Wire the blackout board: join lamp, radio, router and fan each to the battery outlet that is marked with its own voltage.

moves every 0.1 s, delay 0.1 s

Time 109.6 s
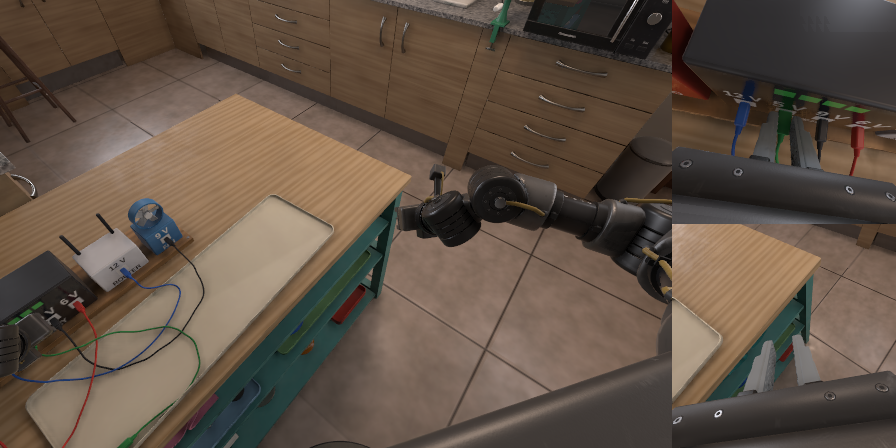C550 R544641384487571570598500518022e618590323 L348662317451578539562500579016e356597229

hold
hold
hold
hold
hold
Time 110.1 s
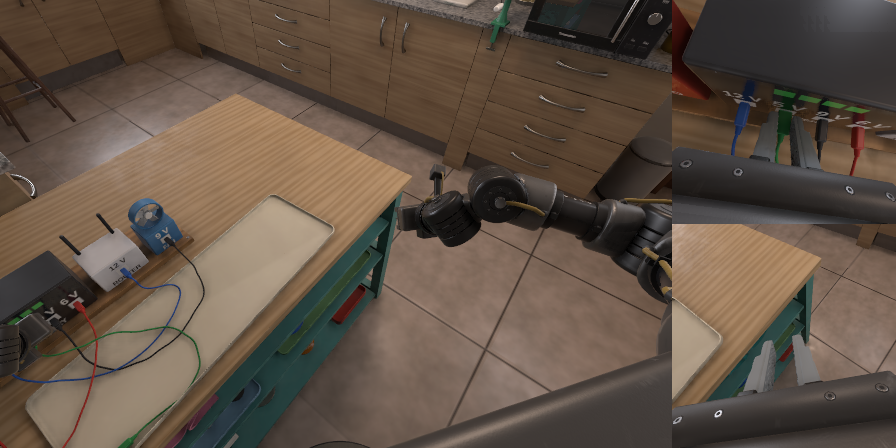C550 R544641384487571570598500518022e618590323 L348662317451578538562500579016e357597229

L499500500501500501500
L500500499
hold
hold
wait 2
L500500499
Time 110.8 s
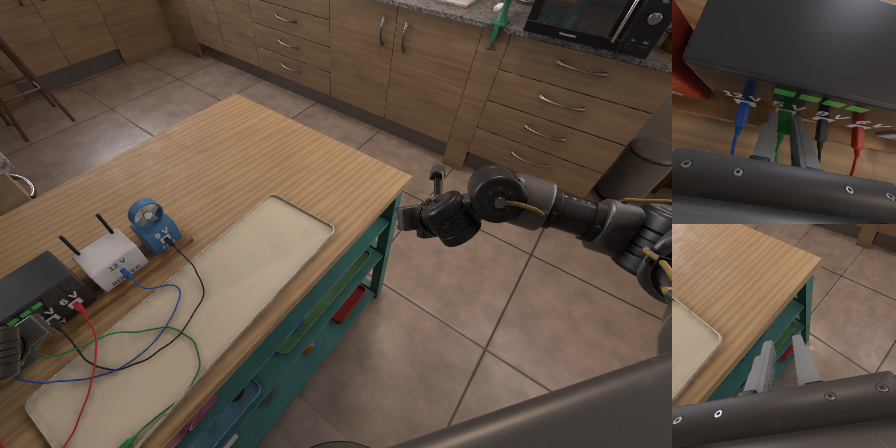C550 R544642384488571570598500518022e618590323 L348662316450577539562500579016e357597228

hold
hold
L500500499500500500511
hold
hold
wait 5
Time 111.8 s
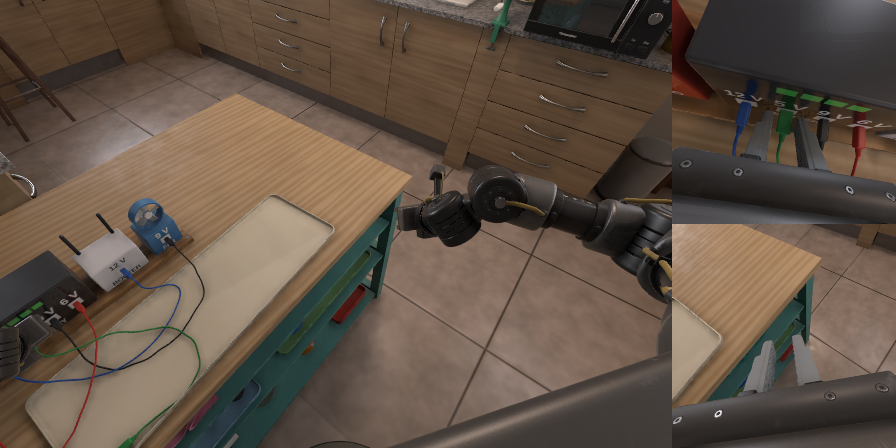C550 R544642384488571570598500518022e618590323 L348662316450577539562500579027e357597227

hold
L500500501
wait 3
R501500495500498500500 L502497499
R503500489500496500500 L503495498
R506500480500494500500 L506491496
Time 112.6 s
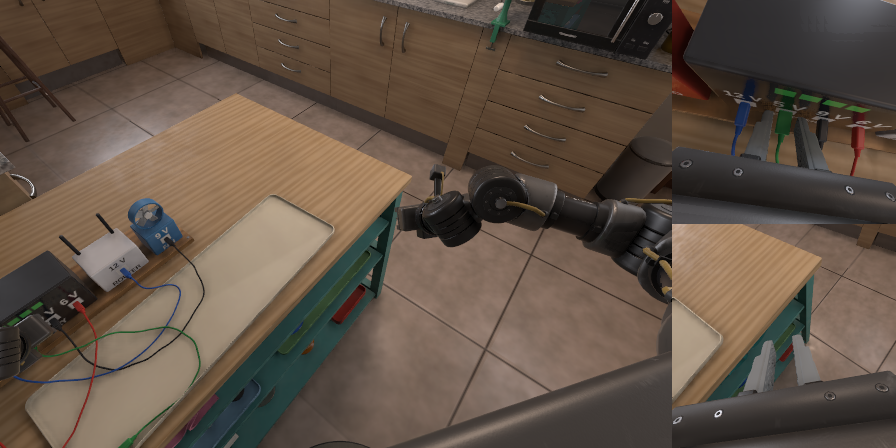C550 R545642384487571569598500519022e619590322 L349662316450577539562500579027e357597228

R508500472500491500500 L509488495
R510500464500488500500 L515484495500502500500
R512500459500485500500 L521482498500505500500
R513500456500484501500 L526482504501507501500
R512500455500484501500 L530483510501510502500
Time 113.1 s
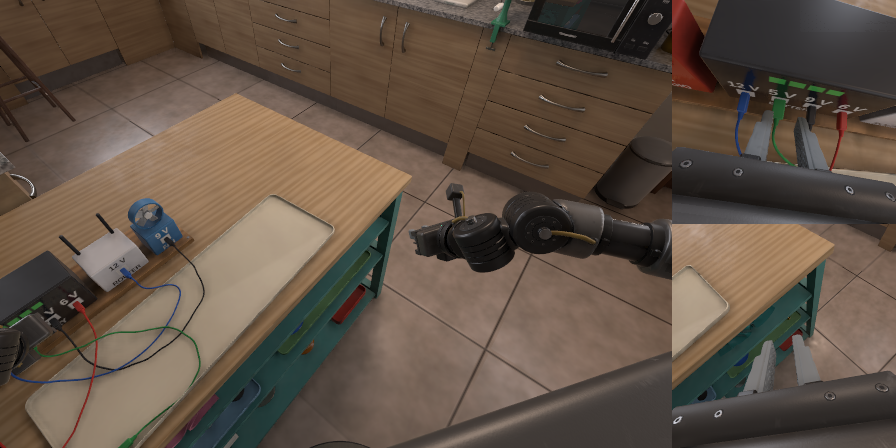C550 R549642368475571566593499537022e633586311 L355655315452577541565499576027e357597229

R512500455500484500500 L533485519501513502500
R512500455500484500500 L534487525502514501500
R512500456500485501500 L533489529502514501500
R512501455500485501500 L533490531502515502500
R512501456500484500500 L533490532502515502500
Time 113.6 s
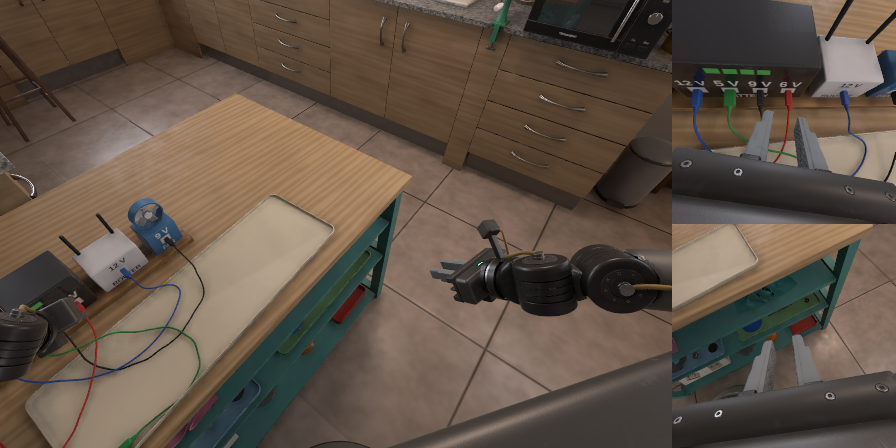C550 R555642343457571556579500562022e648573293 L372647325460574554580499560027e360601237

R512500458500485500500 L531491530502514501500
R510500463500487501500 L527491526502512501500
R508501469500489501500 L523493521502511501500
R506501479500493500500 L516494514502508501500
R504500487500496500500 L510496508501504500500
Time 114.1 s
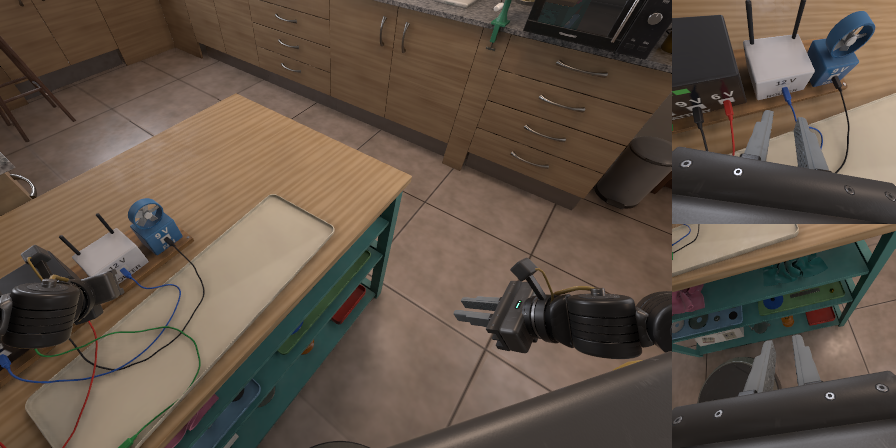C550 R561642323444571543561500579022e654558286 L388643340473572564592500539027e364603246

R501500494500498500500 L505498503
R500500498500499500500 L502500501500501500500
hold
hold
hold
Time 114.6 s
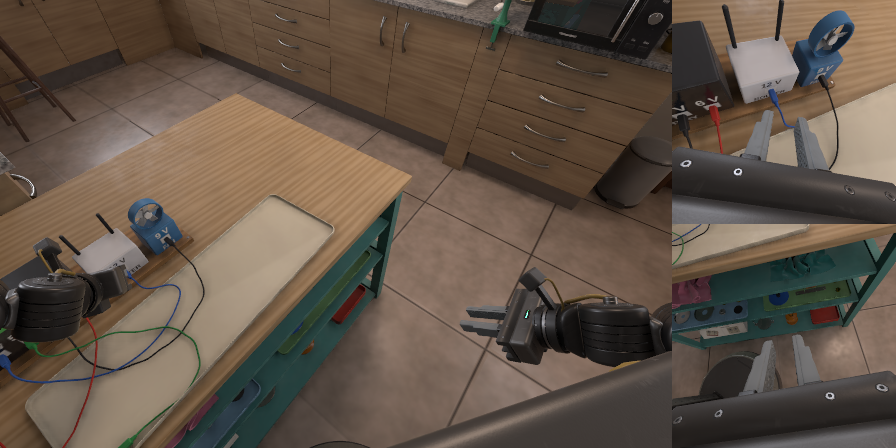C550 R562642319442571541558500582022e654555285 L391642342475571566594500535027e365604248

hold
B500500502
B500500506
B500500513
L499500500 B500500520
R499500500 B500500527
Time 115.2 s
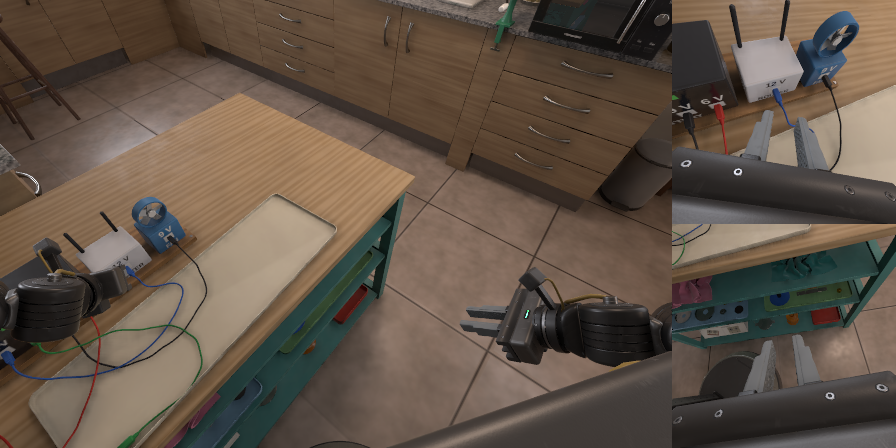C550 R562642319442571541558500582022e654555285 L390642342475571566594501535027e365604247

L499500499 B500500534
L499500499 B500500540
B500500546
B500500552
R499500500 L499500499 B500500557
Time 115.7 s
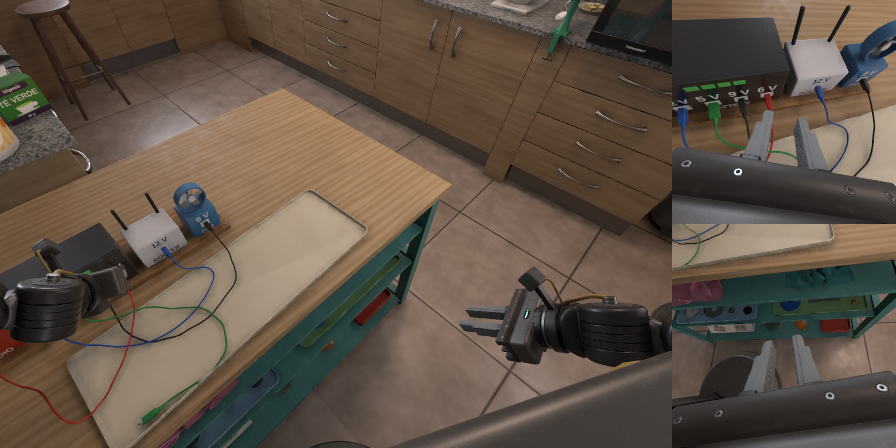C550 R562642319442571541558500582022e654556285 L390642342475571566594500535027e365604247

B500500562
B500500567
B500500570
B500500575
B500500579
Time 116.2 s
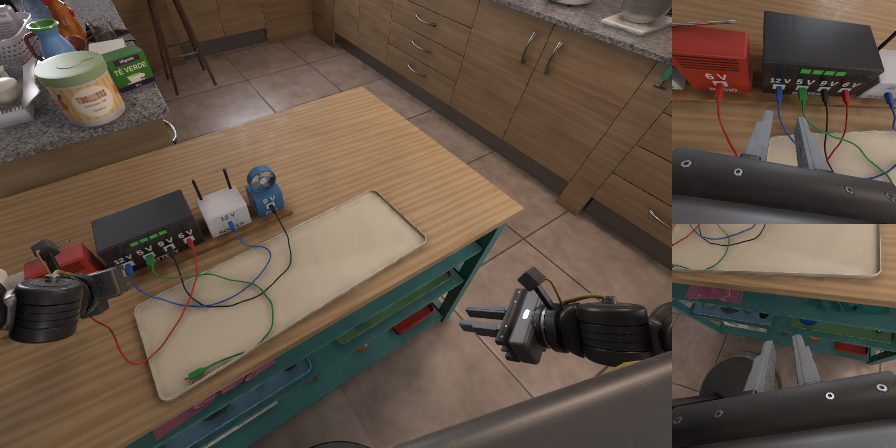C550 R562642319442571541558500582022e654556285 L390642341475571566594500535027e365603247

L499500499 B500500581
R499499500 B500500582
B500500583
L500500500500499500500 B500500584
B500500587
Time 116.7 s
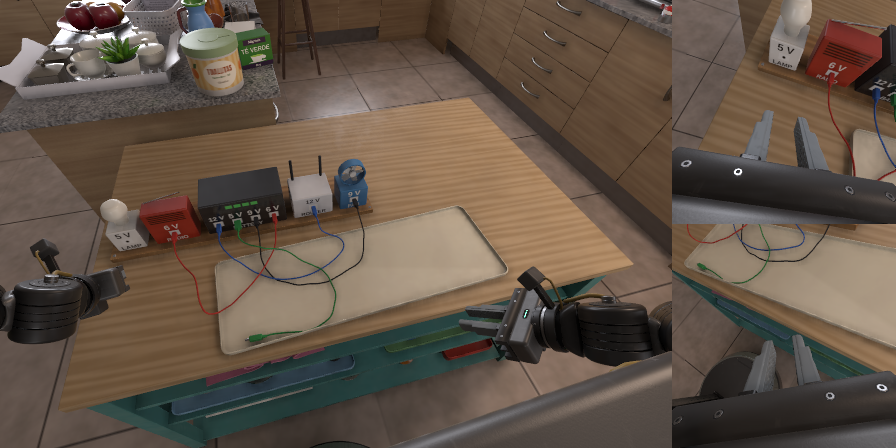C550 R562642319442571541558500582022e654556285 L390642341475571566594500535027e364603247

R500500500500499500500 B500500586
B500500585
B500500584
B500500583
B500500580
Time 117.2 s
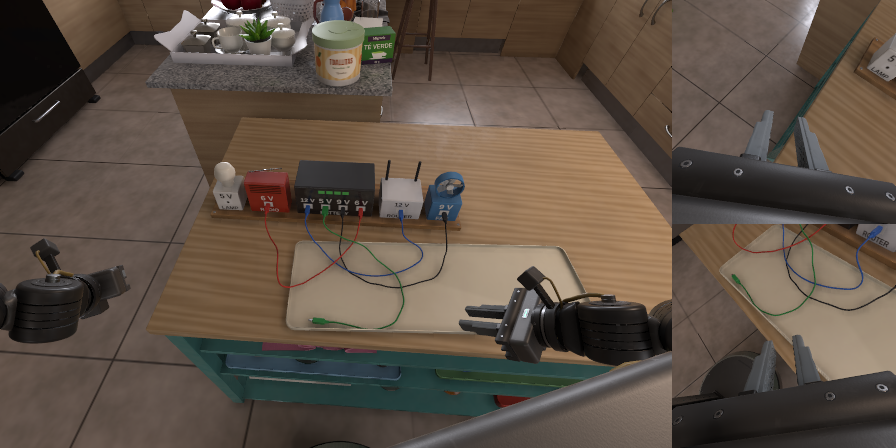C550 R562642319442571540557500582022e654556285 L390642341475571566593500536027e365604247

B500500578
B500500574
R500500499 B500500569
L501499500 B500500564
B500500561
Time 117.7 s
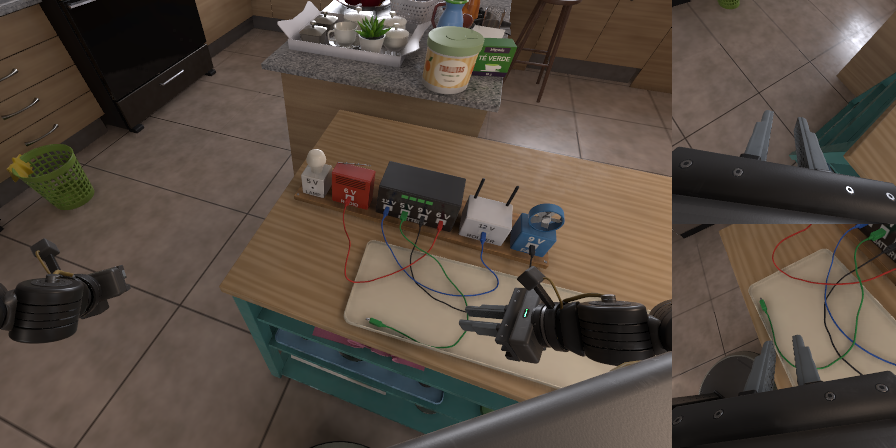C550 R562642319442571540557500582022e654556285 L390642341475571566593500536027e365604247

B500500556
B500500550
B500500544
R501500500 L501500500 B500500538
R501500500500501500500 B500501531
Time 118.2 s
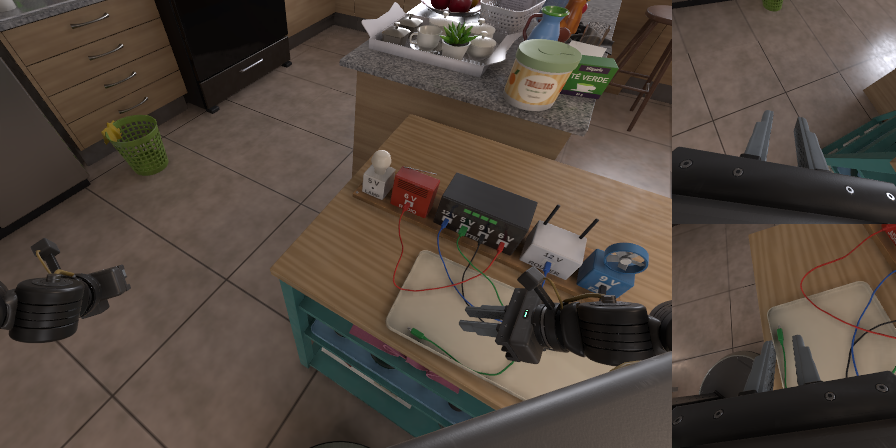C550 R562642319442571540557500582022e654556285 L390642341475571566593500536027e365604247

L501500501500501500500 B500501525
B500501519
R500500499 B500501511
R501500499 L500500500
hold
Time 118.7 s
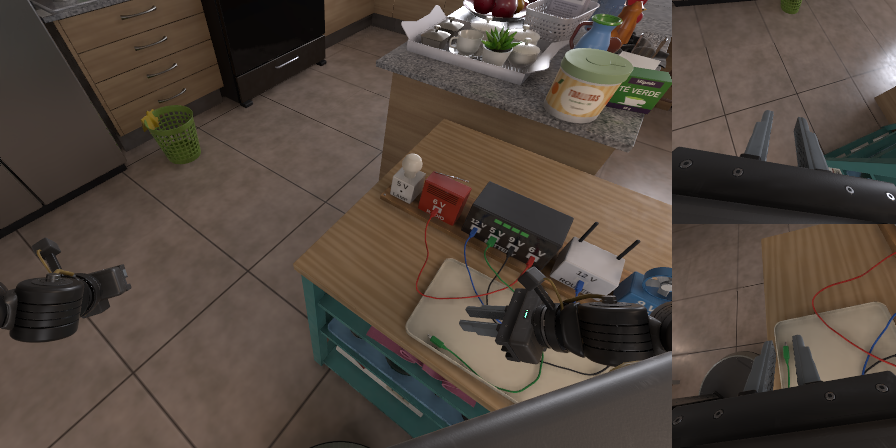C550 R562642319442571541558500582022e654556285 L390642342475571566594500535027e365604247

hold
hold
L500500500
hold
hold
R500504499500501500500 B500500500
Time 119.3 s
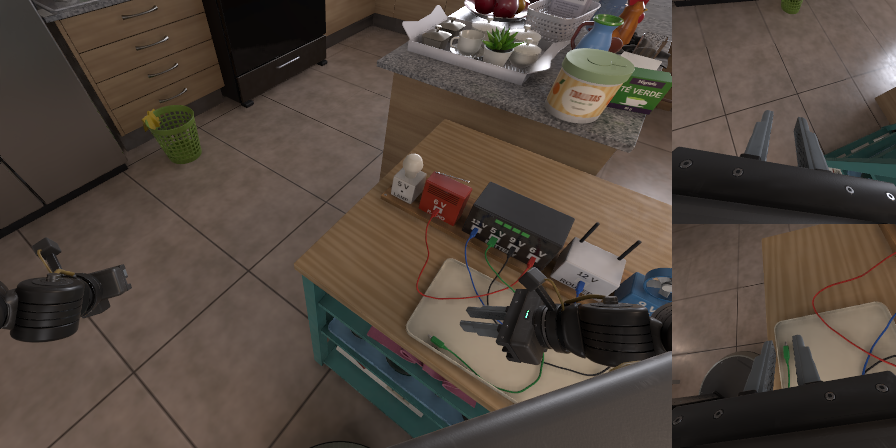C550 R562642319442571541558500582022e654555285 L390642342475571566594500535027e365604247

R499509499500502500500
R498516498500503500500
R497523498500504500500
R497530498500505500500
R497532498500506500500
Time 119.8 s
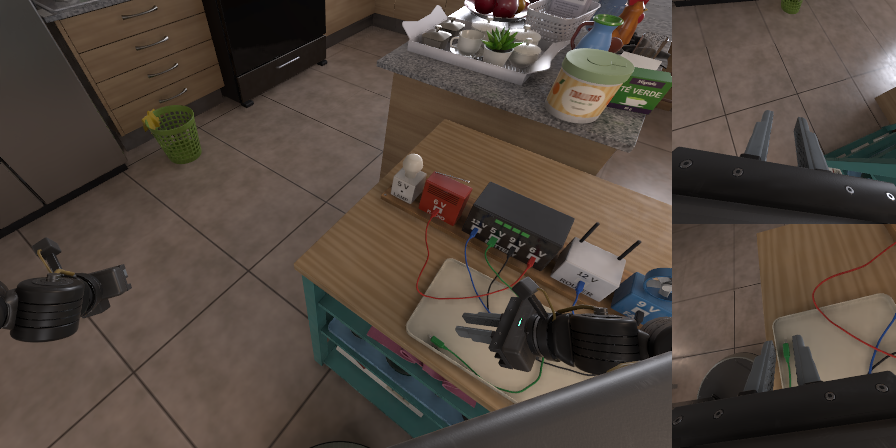C550 R562649318444571543561500579022e653563285 L390642342475571566594500535027e365604247

R498528497500505500500
R498522498500504500500
R499515499500503500500
R499510499
R500504500500501500500
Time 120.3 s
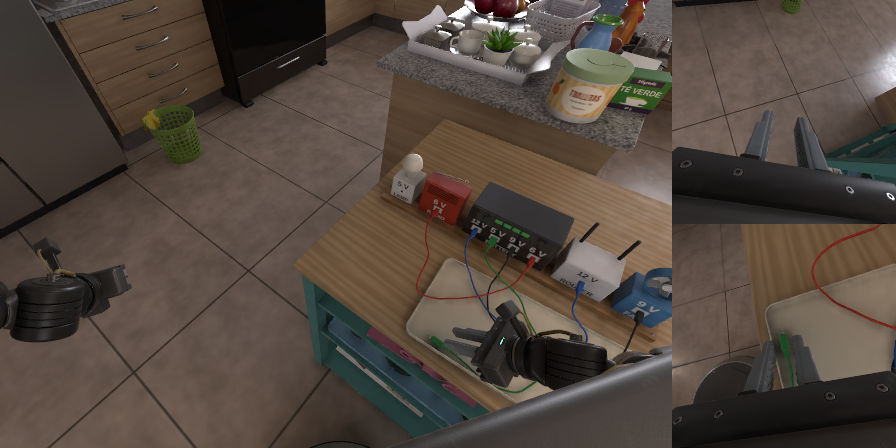C550 R560662317447571547567500574022e651578282 L390642342475571566594500535027e365604247

hold
hold
hold
R496504502500498499500
R493509505500497499500
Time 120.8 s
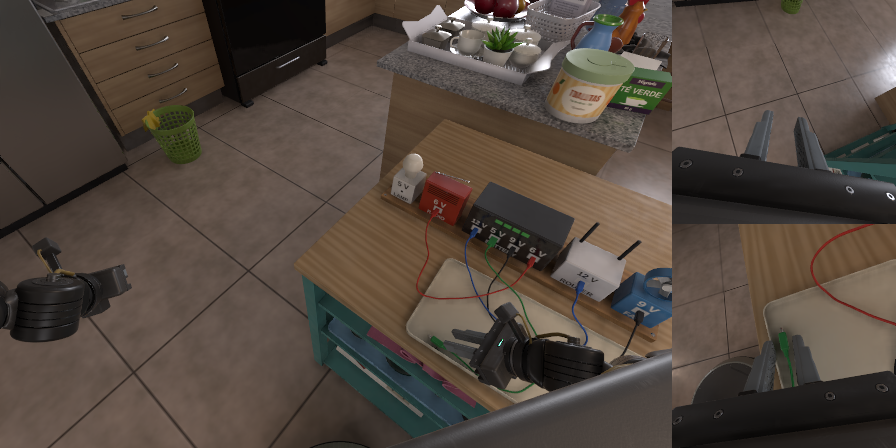C550 R560663317448571548567500574022e650579282 L390642342475571566594500535027e365604247

R491512507500497500500
R492512506500497500500
R495510504
R498508501500499500500
R500505502
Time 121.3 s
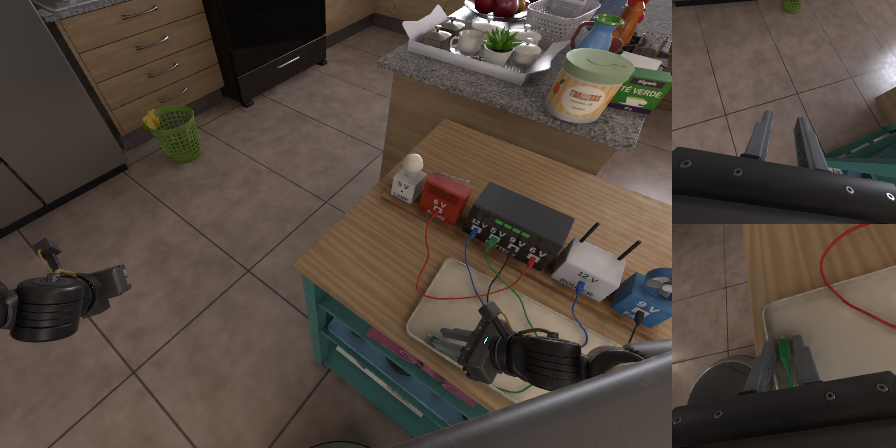C550 R557669320446571545564500577022e648584283 L390642342475571566594500535027e365604247

R502502503
R503500504
R503500503
R502500502
hold
